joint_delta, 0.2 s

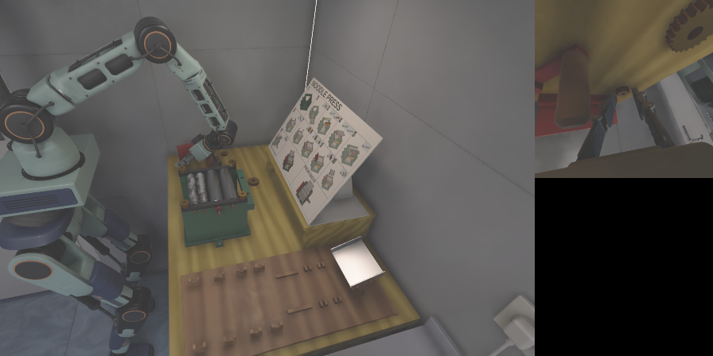R joints -7 59 3 97 35 64 22, 364 214 27, -57 48 -67, -64 -77 0, 38. Torso joints 388. Base. Camera 403 -780 700, 24 75 -62, 96 -28 4

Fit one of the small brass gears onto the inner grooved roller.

R500500500500500500500474 B500500500
